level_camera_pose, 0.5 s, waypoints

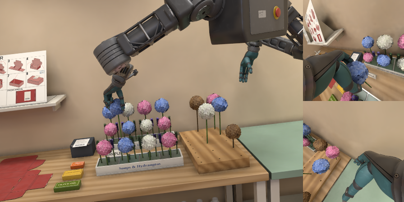R 487 277 1638, -19 83 -52, -20 48 85, 96, tips 15 -12 123, 21 106 124, 4 106 125, -13 107 122. L -212 331 1448, 3 100 5, 81 0 -59, 62, tips 15 -6 124, 24 -84 125, 6 -82 125, -10 -40 65. Base. Camera 617, -2 21 98, 99 11 0
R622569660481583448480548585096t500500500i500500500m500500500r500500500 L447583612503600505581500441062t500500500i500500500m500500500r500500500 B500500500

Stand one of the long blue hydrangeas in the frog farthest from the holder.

L431586608503600506581501441047t500496500i499503500m500501500
